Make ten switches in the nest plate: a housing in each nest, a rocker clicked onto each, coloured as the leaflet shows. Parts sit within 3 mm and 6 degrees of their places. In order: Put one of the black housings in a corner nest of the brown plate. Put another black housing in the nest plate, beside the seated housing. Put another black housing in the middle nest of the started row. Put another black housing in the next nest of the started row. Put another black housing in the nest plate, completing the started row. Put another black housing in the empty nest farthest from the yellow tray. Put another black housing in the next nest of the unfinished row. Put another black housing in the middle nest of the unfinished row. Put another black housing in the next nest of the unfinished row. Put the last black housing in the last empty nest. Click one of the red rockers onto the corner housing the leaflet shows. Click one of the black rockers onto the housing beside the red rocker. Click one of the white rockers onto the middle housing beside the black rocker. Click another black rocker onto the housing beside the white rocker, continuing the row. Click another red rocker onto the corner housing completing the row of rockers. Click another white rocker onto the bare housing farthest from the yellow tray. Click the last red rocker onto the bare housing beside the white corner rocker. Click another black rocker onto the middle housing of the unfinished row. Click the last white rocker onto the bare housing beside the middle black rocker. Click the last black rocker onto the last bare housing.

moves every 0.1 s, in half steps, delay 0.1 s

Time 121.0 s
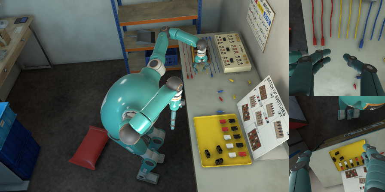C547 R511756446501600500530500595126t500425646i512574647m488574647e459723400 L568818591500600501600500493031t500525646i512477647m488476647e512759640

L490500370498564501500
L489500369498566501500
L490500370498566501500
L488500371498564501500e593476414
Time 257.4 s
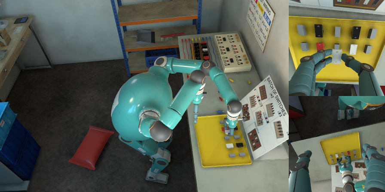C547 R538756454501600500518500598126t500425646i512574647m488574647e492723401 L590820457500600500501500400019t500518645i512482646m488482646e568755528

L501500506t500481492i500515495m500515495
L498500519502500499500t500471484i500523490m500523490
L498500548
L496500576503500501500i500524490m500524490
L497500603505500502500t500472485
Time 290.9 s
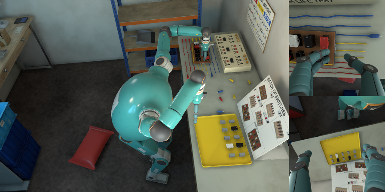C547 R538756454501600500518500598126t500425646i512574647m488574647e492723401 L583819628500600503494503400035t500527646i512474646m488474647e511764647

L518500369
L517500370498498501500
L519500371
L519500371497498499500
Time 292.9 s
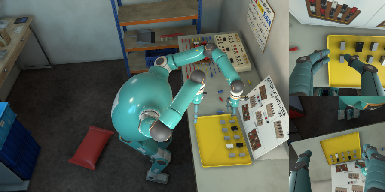C547 R538756454501600500518500598126t500425646i512574647m488574647e492723401 L602819490499600501499501400035t500527646i512474646m488474647e576748558

L510518427
L509526460
L503534485
L503530496
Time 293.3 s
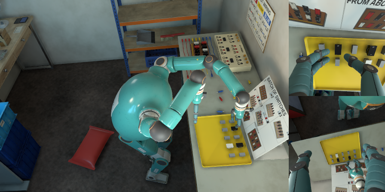C547 R538756454501600500518500598126t500425646i512574647m488574647e492723401 L604822473500600501500501400035t500527646i512474646m488474647e574755540

L500520500
L500510500
hold
hold
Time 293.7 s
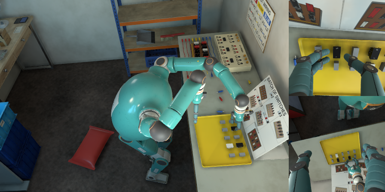C547 R538756454501600500518500598126t500425646i512574647m488574647e492723401 L605827472500600501500501400035t500527646i512474646m488474647e574757539

hold
hold
L500504500498500501500
L498512501
L498518501
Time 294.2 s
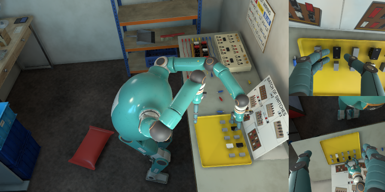C547 R538756454501600500518500598126t500425646i512574647m488574647e492723401 L605827472500600500500500400035t500527646i512474646m488474647e575757540

L497522499
L497522499
L500520500t500495500i500504500m500504500
L500514500500498500500i500505500m500505500
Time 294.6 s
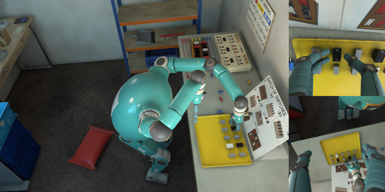C547 R538756454501600500518500598126t500425646i512574647m488574647e492723401 L604832472500600500500500400035t500527646i512474646m488474647e575759540

L500510500t500495500m500505500
Lt500495500i500505500m500505500
L500502500t500499500i500501500m500501500
Lt500491497i500506498m500506498
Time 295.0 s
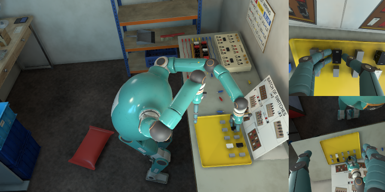C547 R538756454501600500518500598126t500425646i512574647m488574647e492723401 L604833472500600500501500400024t500520646i512480646m488480647e575761540

Lt500499500i500502500m500502500
L500498500t500495498i500503499m500504499
L500492500t500490497i500508498m500508498
L500482500t500485494i500511496m500511496
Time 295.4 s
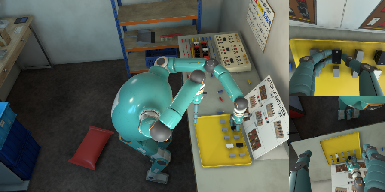C547 R538756454501600500518500598126t500425646i512574647m488574647e492723401 L604833472500600500501500400020t500518645i512481646m488481646e575760540

L500470500t500487495i500510497
L500460500t500489496m500510497
L500454500t500490496i500508497m500509497
L500456500t500491497i500508498m500508498
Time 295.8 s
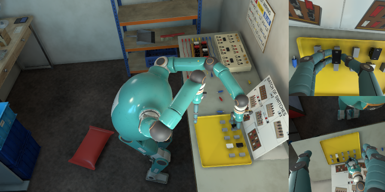C547 R538756454501600500518500598126t500425646i512574647m488574647e492723401 L604826472500600500501500400018t500517645i512482646m488482646e575758540

L500466500i500507498
L500478500t500492497m500507498
L500488500
Lt500493498i500506499m500506498
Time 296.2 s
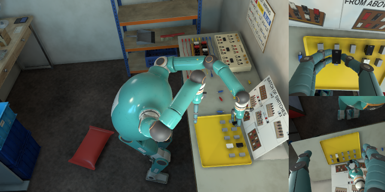C547 R538756454501600500518500598126t500425646i512574647m488574647e492723401 L604820472500600500501500400019t500517645i512481646m488482646e574754540

hold
Lt500494498i500505498
Lt500491497i500507498m500507498
L499500507t500482492i500514495m500514495
